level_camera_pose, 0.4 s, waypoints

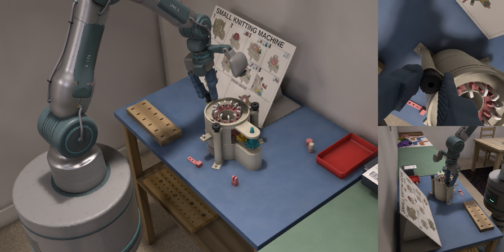R -1 997 1369, 16 98 -8, 87 -18 -46, 24. Base. Camera 1160, -5 63 77, 100 8 0
R500749592516598492587482454024 B500500500

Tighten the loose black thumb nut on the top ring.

R501749593518598497597482481039
